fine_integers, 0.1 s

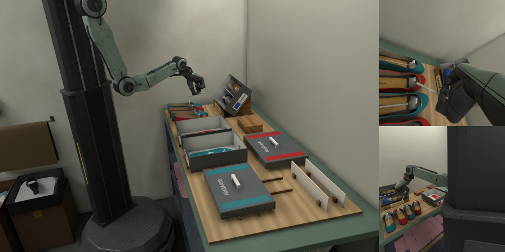R 199 551 169, 22 7 -97, -19 98 2, 0, tips 22 46 129, 25 66 131, 8 52 83, -13 49 73. Base. Camera 1367 -787 767, -62 66 -41, 75 66 -7
19851,55068,16855,-2698,28993,657,0,2248,4561,12860,2474,6572,13075,847,5242,8283,-1332,4940,7346,0,0,0

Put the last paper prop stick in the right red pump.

15181,54217,16667,-6109,28044,1395,0,2301,4817,12750,2572,6324,12944,842,5243,8275,-1330,4943,7337,5,0,-4
